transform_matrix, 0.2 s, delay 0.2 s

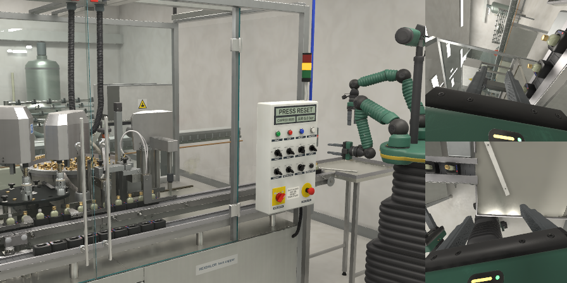R 491 -195 1322, 1 0 -100, 1 -100 0, 100. L 517 92 1179, 100 0 0, 0 0 -100, 40. Base. Camera -796 2961 1693, 61 -77 -15, -78 -62 0
right matrix: 1.000 0.008 0.010 0.491 0.008 -1.000 -0.002 -0.195 0.010 0.002 -1.000 1.322; gripper: 0.100
left matrix: -0.001 0.000 1.000 0.517 -1.000 0.002 -0.001 0.092 -0.002 -1.000 0.000 1.179; gripper: 0.040
base: 0.000 0.000 0.000

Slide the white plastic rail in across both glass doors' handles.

right matrix: 0.997 0.072 0.002 0.536 0.072 -0.997 0.000 -0.207 0.002 0.000 -1.000 1.231; gripper: 0.081
left matrix: -0.001 -0.001 1.000 0.519 -1.000 0.001 -0.001 0.091 -0.001 -1.000 -0.001 1.178
